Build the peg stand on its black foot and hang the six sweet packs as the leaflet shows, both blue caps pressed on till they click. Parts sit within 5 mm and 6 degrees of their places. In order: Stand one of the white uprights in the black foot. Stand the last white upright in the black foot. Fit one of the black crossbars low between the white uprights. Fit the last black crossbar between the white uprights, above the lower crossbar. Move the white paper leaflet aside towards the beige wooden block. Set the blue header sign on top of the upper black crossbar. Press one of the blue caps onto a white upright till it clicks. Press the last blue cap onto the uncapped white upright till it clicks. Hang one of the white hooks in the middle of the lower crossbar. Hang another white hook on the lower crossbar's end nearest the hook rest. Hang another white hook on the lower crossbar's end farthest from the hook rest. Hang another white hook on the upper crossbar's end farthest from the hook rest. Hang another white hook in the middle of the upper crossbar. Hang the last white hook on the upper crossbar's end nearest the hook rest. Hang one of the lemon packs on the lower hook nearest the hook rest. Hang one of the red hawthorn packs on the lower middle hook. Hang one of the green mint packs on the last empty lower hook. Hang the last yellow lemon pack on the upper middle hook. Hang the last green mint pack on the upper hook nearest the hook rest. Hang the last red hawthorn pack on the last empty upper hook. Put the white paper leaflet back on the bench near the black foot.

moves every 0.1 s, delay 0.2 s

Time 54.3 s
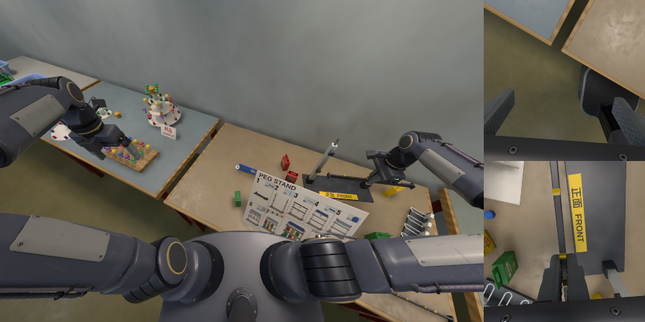C555 R634652334499600499513501599006e623567258 L399610333500600500600500500110e421534259 E500554

R500517528501498500500
R500508515
R500502505
hold
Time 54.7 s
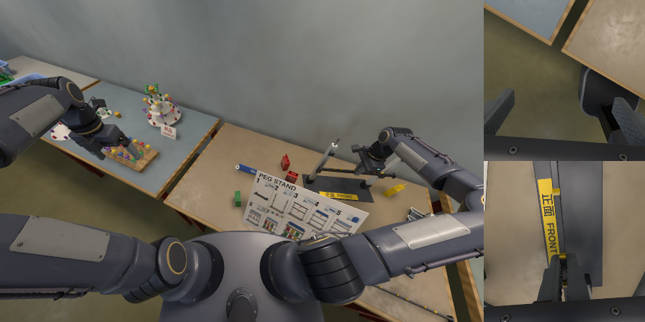C555 R634661349499600499510501599006e628581273 L399610332500600500600500500110e421534259 E500554

hold
hold
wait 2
R499498498
hold
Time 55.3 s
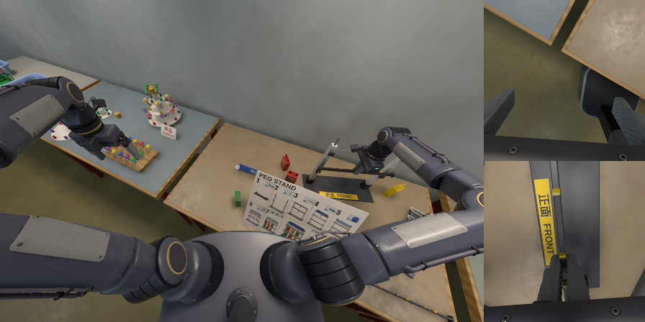C555 R634662350499600500510500600006e628582274 L399610333500600500600500500110e421534259 E500554

hold
hold
R500500501
R500501503
R500504506500500499500
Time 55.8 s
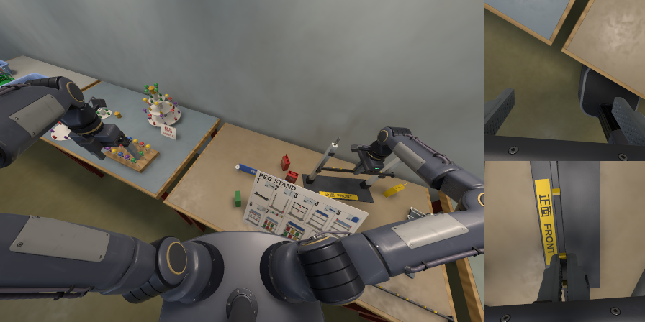C555 R634662349499600500510500600006e628582274 L399610333500600500600500500110e421534259 E500554

R501506508
R501507508501500499500
R501507506
R500507503
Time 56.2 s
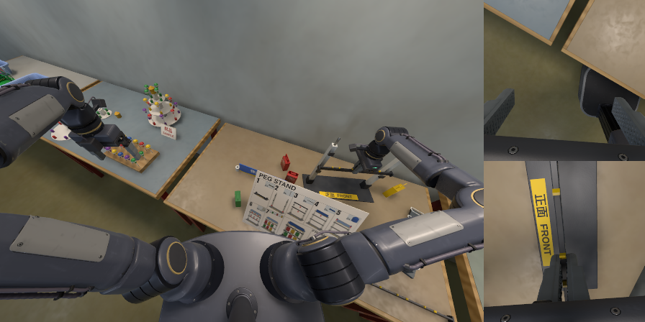C555 R634664352500600499510501600006e628584277 L399610333500600500600500500110e421534259 E500554

R499508501
R499509500
R499509498
R500508498
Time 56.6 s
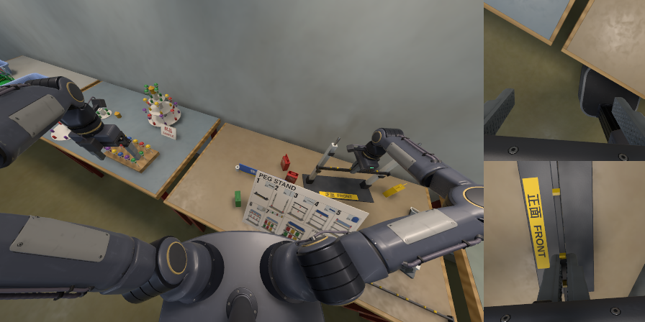C555 R635667354500600500510500599006e628586279 L399610332500600500600500500110e421534259 E500554

R500506498
R499504498
hold
hold
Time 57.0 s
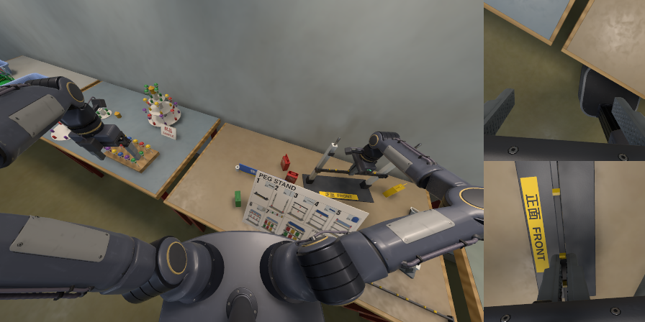C555 R635671354500600500510500599006e629588279 L399610332500600500600500500110e421534259 E500554

hold
R499500499500500500523
hold
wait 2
R500499499
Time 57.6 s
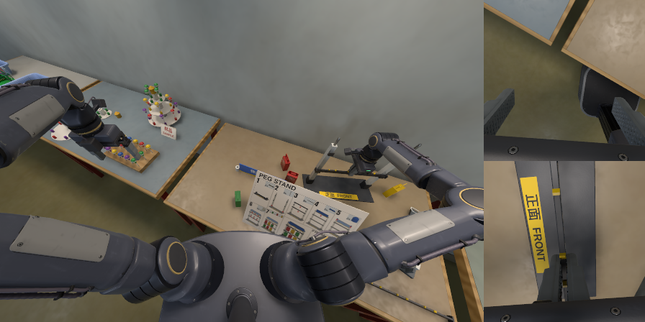C555 R634671353501600500510499599006e629588279 L399610333500600500600500500110e421534259 E500554

hold
R500497499
R500492499
R500485499
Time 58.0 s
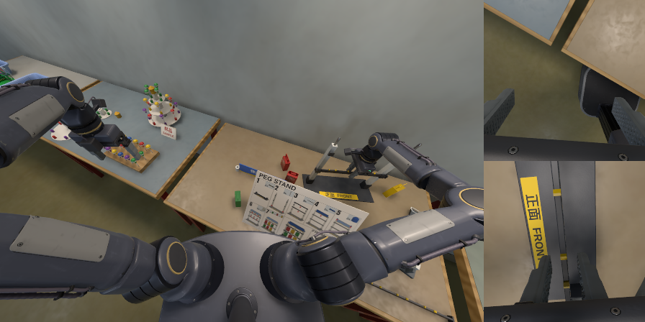C555 R634672353501600500510500599029e629588279 L399610333500600500600500500110e421534259 E500554

R500474494
R502466486500501501506
R506464469500502502500
R510468454501503503500
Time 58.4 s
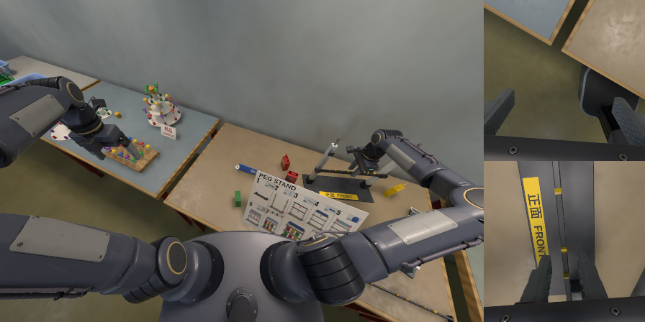C555 R635668353500600500510500599029e628585277 L399610332500600500600500500110e421534259 E500554

R512473444501504503500
R513478441501505504500
R512484440501504504500
R512490440501504504500
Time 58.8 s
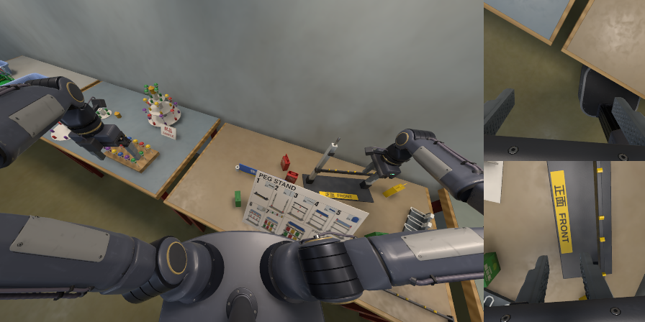C555 R638653336497600502514499599035e627574261 L399610332500600500600500500110e421534259 E500554

R511496439501504504500
R511501439501504504500e482488458
R511508437501504504500
R511513438500504504500
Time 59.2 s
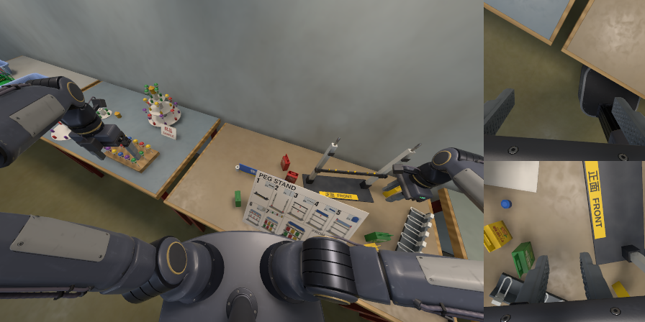C555 R643648315493600504520498598035e621567240 L399610333500600500600500500110e421534260 E500554

R511519437500505504500
R510522440501504504500
R510526441501504504500
R511529443500504503500
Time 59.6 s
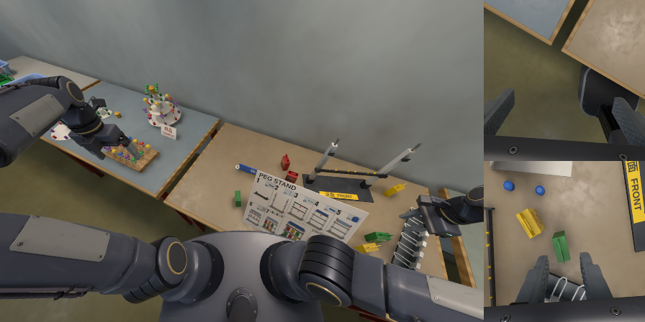C555 R648652290488599505525498597035e615566224 L399610333500600500600500500110e421534260 E500554

R511532445500504503500
R511535447500504503500
R511539448500504504500e500527478
R510540452501503503500e502528483
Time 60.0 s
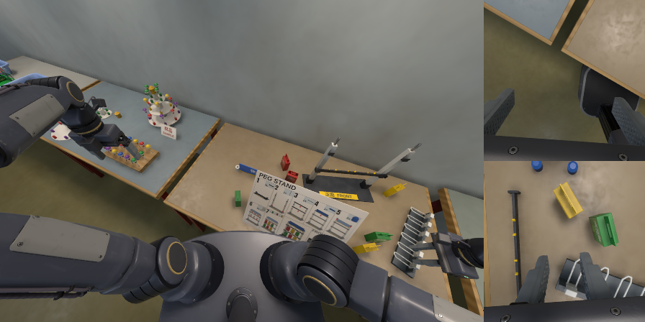C555 R653665263482598508532498595035e612573211 L399610333500600500600500500110e421534260 E500554

R510541453500503503500e502531484
R509539457500503503500
R507529468500503502500
R504519479
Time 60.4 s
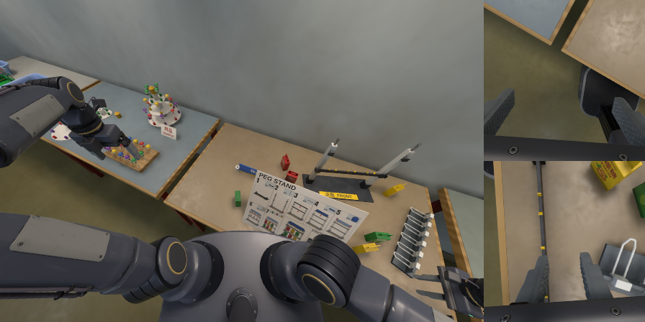C555 R657680245478597510536499593035e612586202 L399610333500600500600500500110e421535260 E500554

R502508490
hold
hold
hold
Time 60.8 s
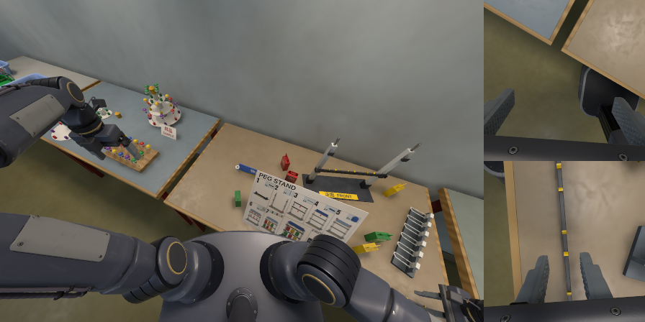C555 R659691233476596510539500592035e613594199 L399610333500600500600500500110e421534260 E500554

hold
hold
R500500501
hold
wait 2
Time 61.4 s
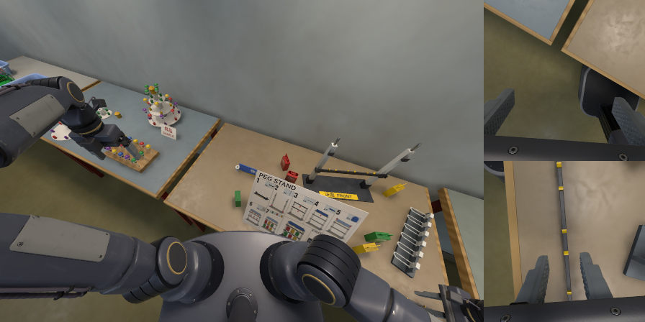C555 R660691233476597510539500592035e613594199 L399610333500600500600500500110e421534260 E500554

R497504502
R495510503500501500482
R494518504
R493524503
R493526503
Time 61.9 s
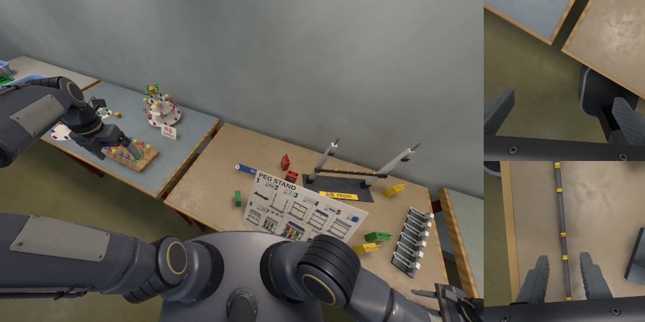C555 R659693234476597510539500592035e613595199 L399610333500600500600500500110e421534260 E500554

R493524503
R495517502
R497510501
R499504500
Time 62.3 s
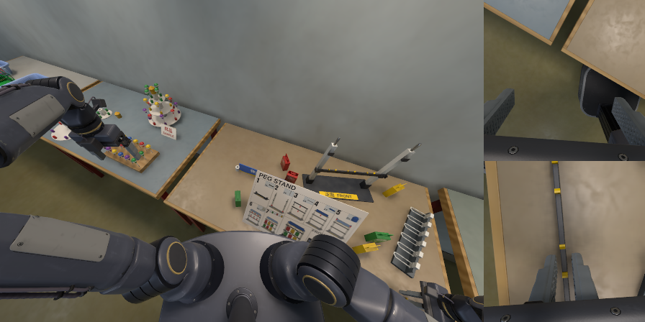C555 R656704235476596510540500592017e614601199 L399610333500600500600500500110e421534260 E500554

hold
hold
R499499500500500500484
hold
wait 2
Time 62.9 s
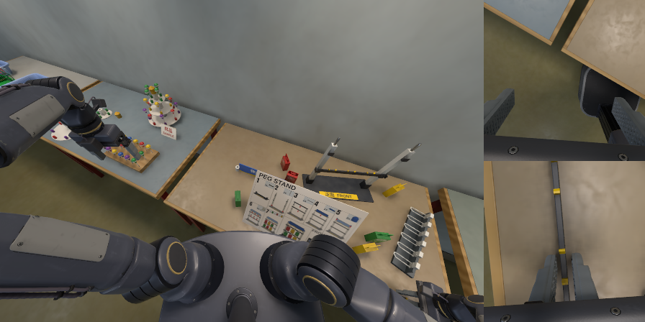C555 R655706235476597510540500592017e615603199 L399610333500600500600500500110e421534260 E500554

hold
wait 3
R500496500
R500491500
R500482502
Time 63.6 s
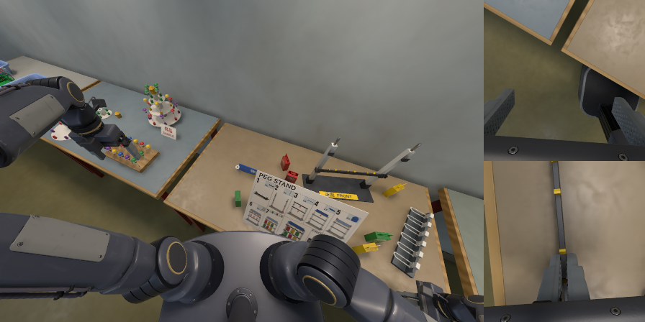C555 R655706235476597510540500592006e614603199 L399610333500600500600500500110e421534260 E500554

R500474505
R500466516500499500500
R500461527
R501458538500498500500
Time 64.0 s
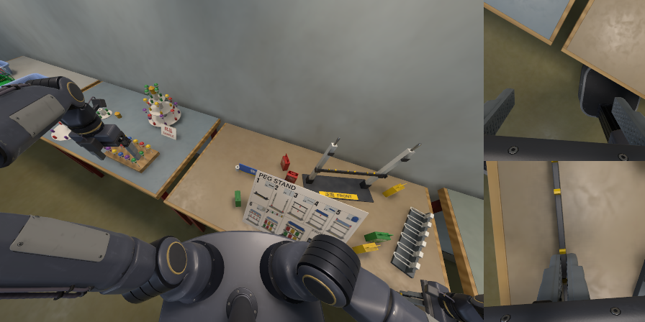C555 R656700236476597510540500592006e614598199 L399610333500600500600500500110e421534260 E500554

R501456544500498500500e507472522
R501455547500497500500e508473525
R501455547e507475525
R501455546500498500500
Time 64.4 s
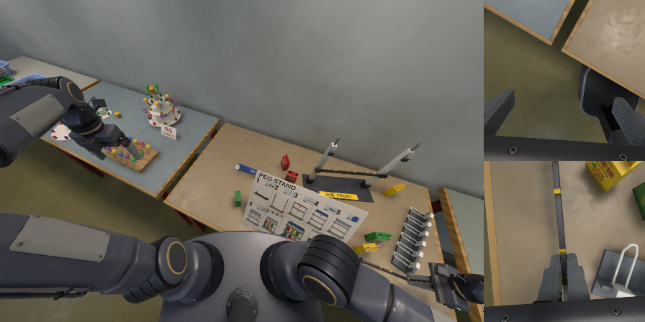C555 R656686248476597510538500592006e615587205 L399610333500600500600500500110e421535260 E500554

R501455546500498500500
R501454547500498500500
R501456545501498500500
R501456546501498500500
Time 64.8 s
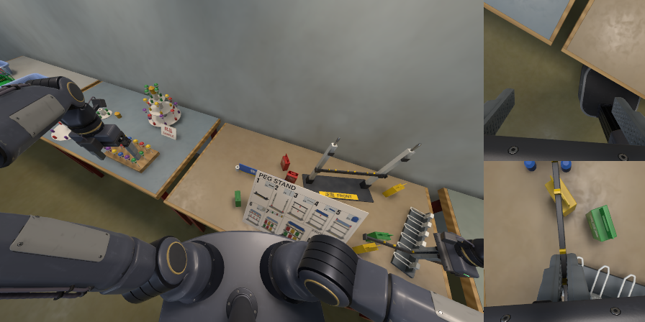C555 R657665270476597508535500594006e618578216 L399610333500600500600500500110e421534260 E500554

R499457547500497500500
R492464546500496500500
R484471548500495500500
R476480549500494500500
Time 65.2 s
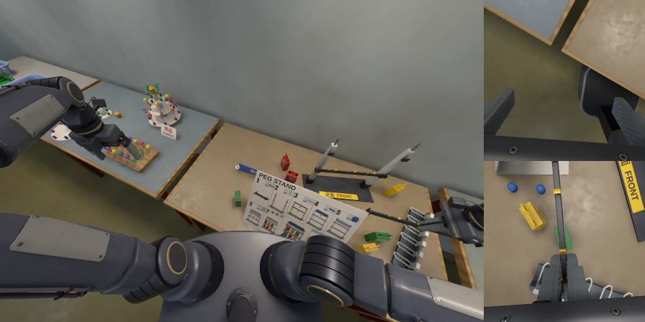C555 R657649286476597508532500595006e620572227 L399610333500600500600500500110e421534260 E500554

R470485552500493500500e505495532
R470487553501493500500e506498535
R474485555501493500500e507503539
R479483556501494501500e508508545
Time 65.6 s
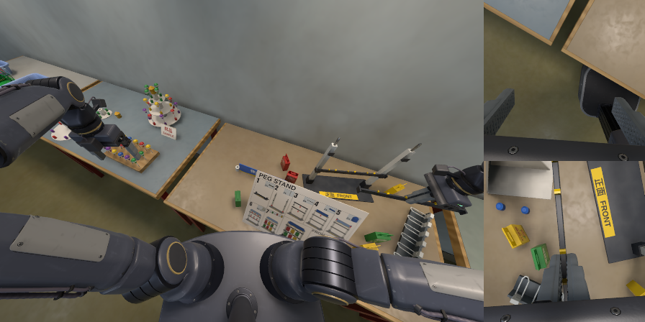C555 R648638309475597505524501597006e623570240 L399610333500600500600500500110e421534260 E500554

R482482557500495500500
R484482555500496500500
R485483550501496500500
R488486538501496500500
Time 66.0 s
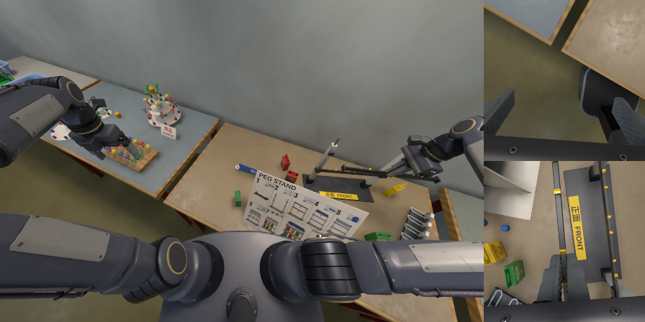C555 R639632333474596503515500599006e626572258 L399610333500600500600500500110e421534259 E500554

R492491523
R496495510
hold
hold
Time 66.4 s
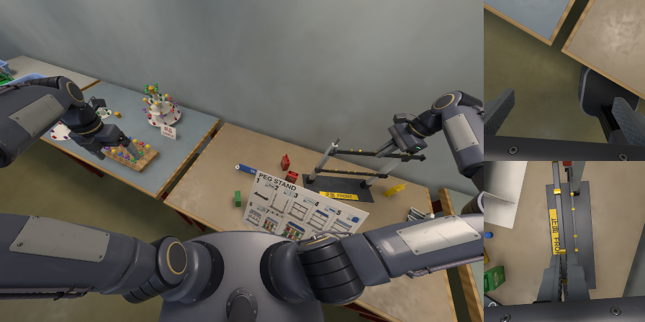C555 R635626349474596502510500599006e625576273 L399610332500600500600500500110e421534259 E500554

R499499499
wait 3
R499499498
hold
hold
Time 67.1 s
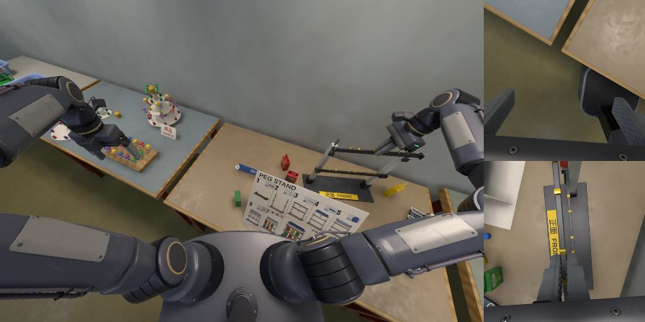C555 R634626350474596503510500599006e625576274 L399610333500600500600500500110e421534259 E500554

hold
R499499501
R499501503
R499503505
R499505507
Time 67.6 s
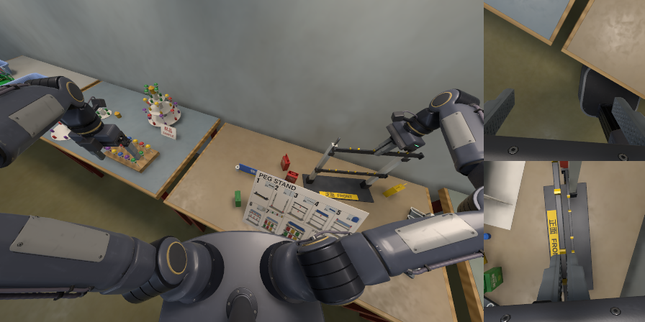C555 R634626350474596503510500599006e625576274 L399610333500600500600500500110e421534259 E500554

R499506507
R499506505
R499507502
R499508500
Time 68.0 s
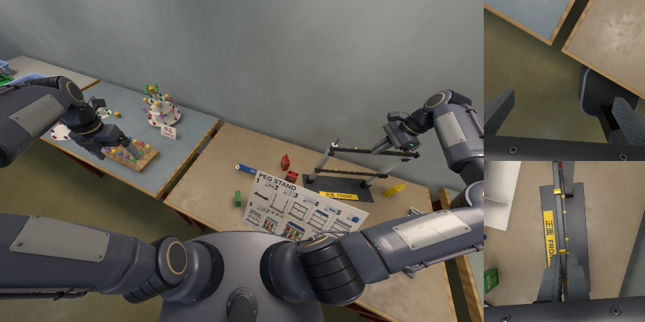C555 R634629353474596503510500599006e625578277 L399610333500600500600500500110e421534259 E500554

R499509498
R500508498
R500507498
R499506498
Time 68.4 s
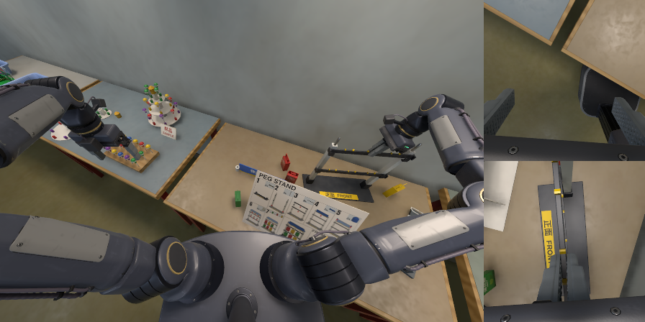C555 R634633354474596503510500599006e626580277 L399610332500600500600500500110e421534259 E500554

hold
hold
R500499499
hold
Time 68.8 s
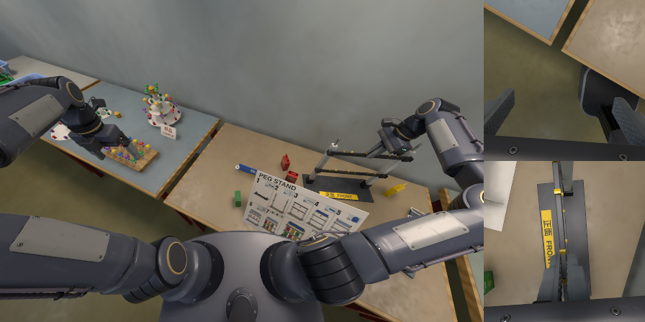C555 R634635353474596503510500599006e627581276 L399610332500600500600500500110e421534259 E500554

hold
hold
R499499499500500500523
hold
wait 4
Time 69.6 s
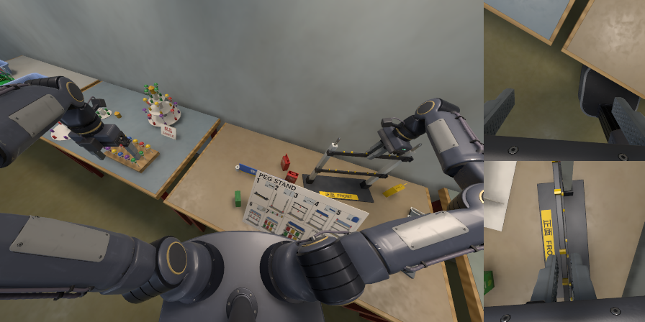C555 R634635353474596503510500599014e627581277 L399610333500600500600500500110e421534259 E500554

R500497498
R501492498
R503485498
R504478499
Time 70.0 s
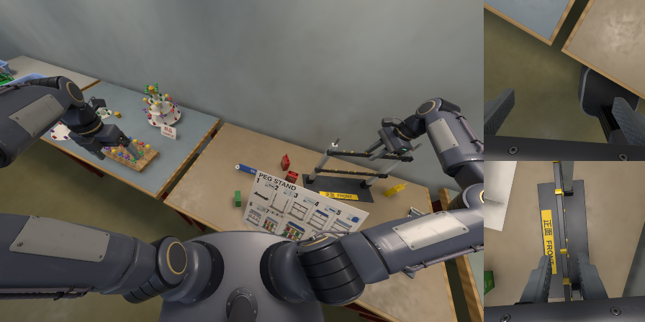C555 R634635353474596503510500599029e627581277 L399610333500600500600500500110e421534259 E500554

R505477499
R504481499
R502489498
hold
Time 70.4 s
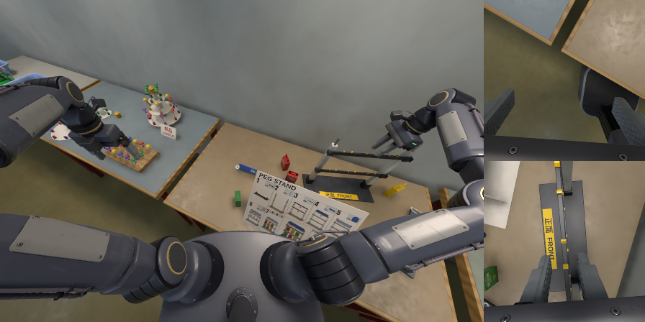C555 R636627353474596503510500599029e625579278 L399610333500600500600500500110e421534259 E500554

hold
hold
Re496493501
Re492486502
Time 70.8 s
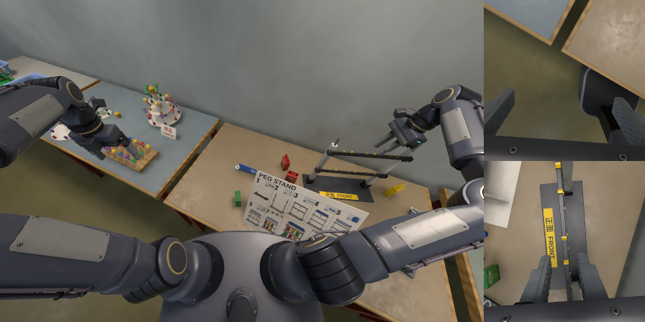C555 R637625353474596503510500599029e625578278 L399610333500600500600500500110e421534259 E500554

Re489482503
Re489482504
Re488483505
Re488484505
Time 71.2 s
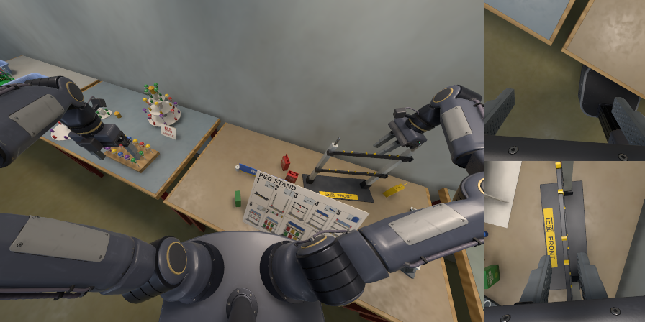C555 R637625353474596502510500599029e622573279 L399610333500600500600500500110e421534259 E500554

Re488486506
Re487486507
Re488488507
hold
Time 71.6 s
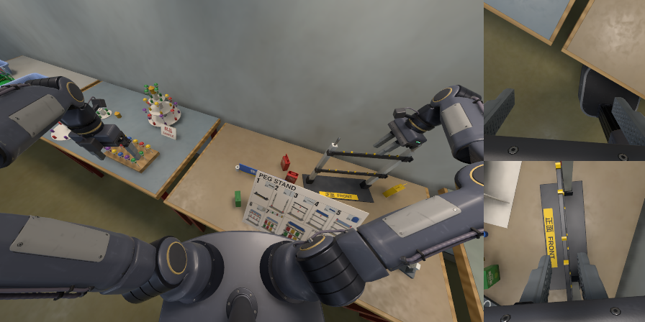C555 R637625353474596502510500599029e617567281 L399610333500600500600500500110e421534259 E500554

hold
hold
R498495497500500500516
R496489495
R493480492e498493490
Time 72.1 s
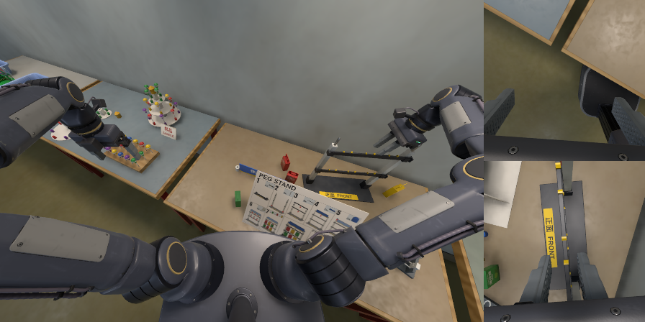C555 R637625353474596503510500599029e614564283 L399610332500600500600500500110e421534259 E500554

R491473489e500493486
R490468487e500493484
R490469487e500494485
R492475489e500496489
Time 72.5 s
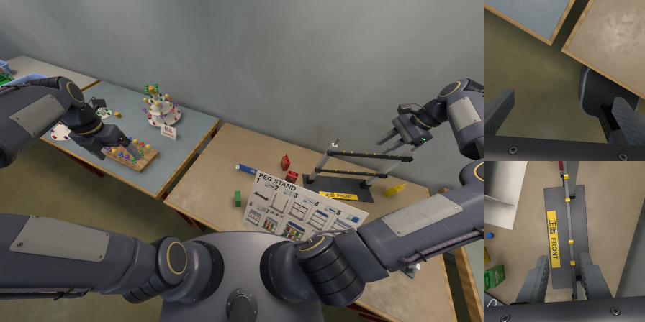C555 R634618350474597503510500599041e614561279 L399610332500600500600500500110e421534259 E500554

R495485493e500498494
R498493497e500500498
R499497498e501501499
hold
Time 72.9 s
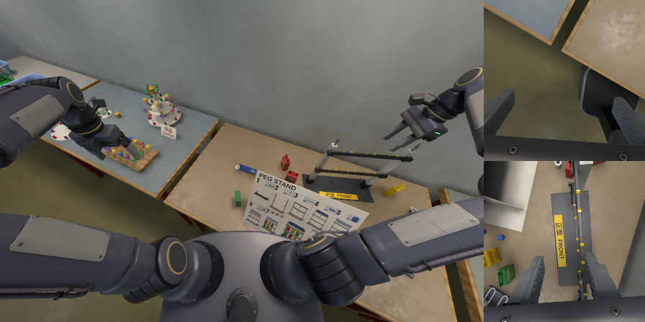C555 R631608346474597503510500599045e614559274 L399610333500600500600500500110e421534259 E500554

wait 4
R500499499
hold
hold
hold
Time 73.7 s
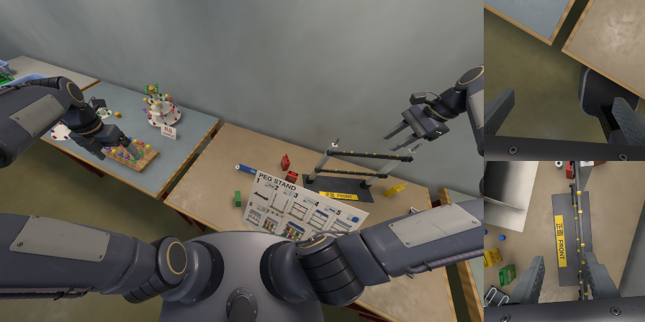C555 R631608346474596503510500599045e614559274 L399610333500600500600500500110e421534259 E500554

R500499498
R500498497
R500497496501501500500
R500495495502502501500
R500493493502502501500
R500491492502502501500e501498490
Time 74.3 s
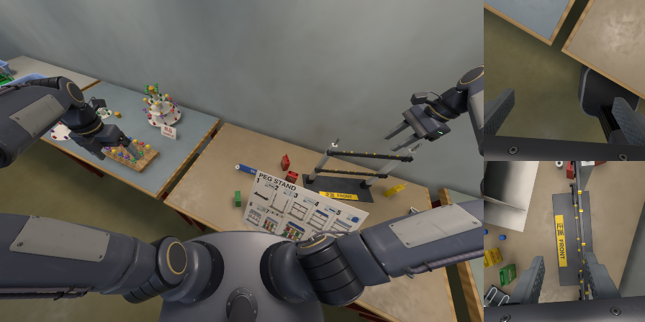C555 R632608346474596503511500599045e614559273 L399610333500600500600500500110e421534259 E500554

R501489490503503501500e502498487
R501487488503503502500e500497484
R500485487504503502500e498495483
R499483486504504501500e497494481
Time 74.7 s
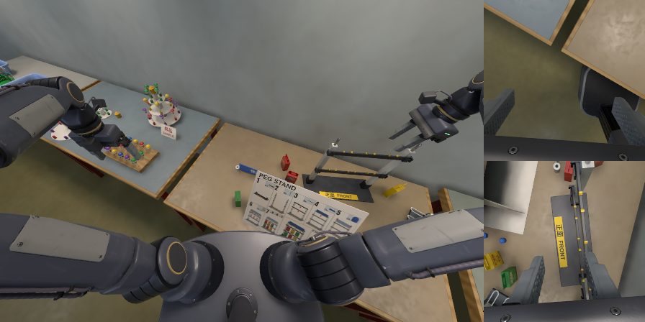C555 R632605343473596506514497599045e614557269 L399610333500600500600500500110e421534259 E500554

R498482485504504501500e496493480
R496481484504504501500e495492480
R495480484504504500500e493491479
R493478484503504500500e490490479
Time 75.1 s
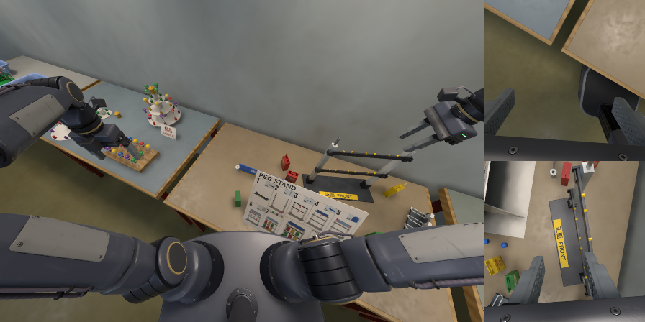C555 R632598337471595514520492598045e613555261 L399610333500600500600500500110e421534259 E500554

R491478484503504500500e488489480
R488478484503504500500e486489480
R486479485502504499500e484488481
R483481487501503499500e482487485
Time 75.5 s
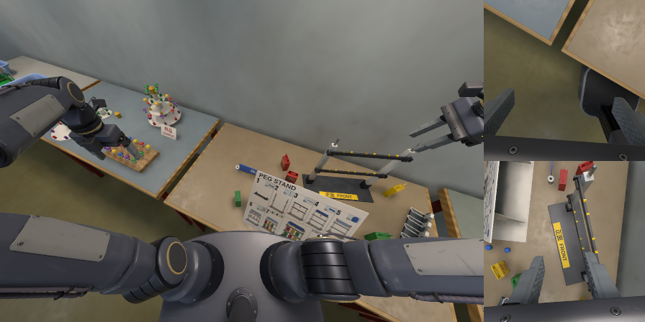C555 R630590331472594521525487596045e609551252 L399610333500600500600500500110e421534260 E500554

R480484489500503499500e480487487
R479487491499503498500
R477489493498502498500
R476493495497502499500e480487497
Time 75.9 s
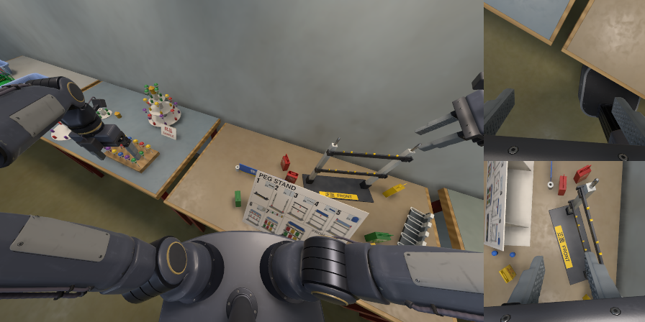C555 R624582327475594524529484594045e601545246 L399610333500600500600500500110e421535260 E500554

R475498497496502500500e478487500
R474502499495502500500e478487504
R473506501494501500500e480489507
R474510502492501501500e481490511
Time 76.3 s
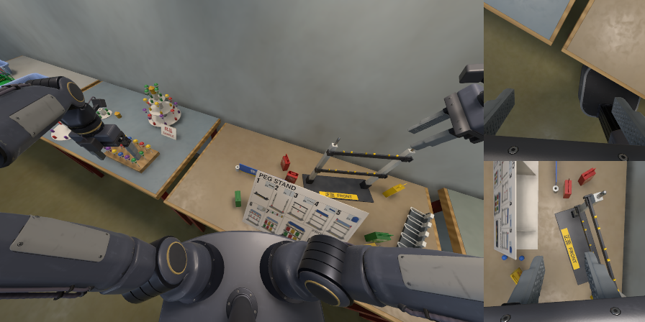C555 R613579325478595521533487593045e593540244 L399610333500600500600500500110e421534260 E500554

R475515502492501502500e483492513
R477518502491502502500e486493514
R477521502491502503500e489494516
R478523502490502504500
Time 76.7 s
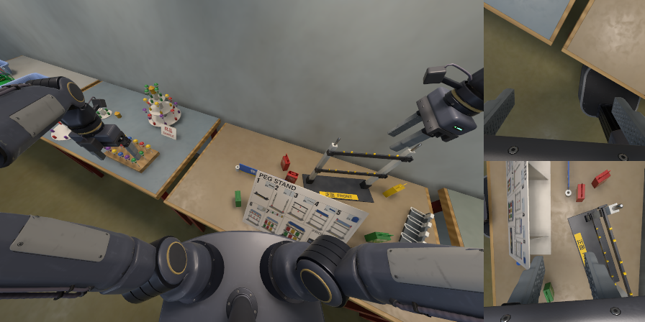C555 R603583326477597512535497594045e585536248 L399610333500600500600500500110e421534260 E500554

R481524500490502505500
R482524500491501505500
R483524499491502506500e499501517
R484525497491502506500e503502516
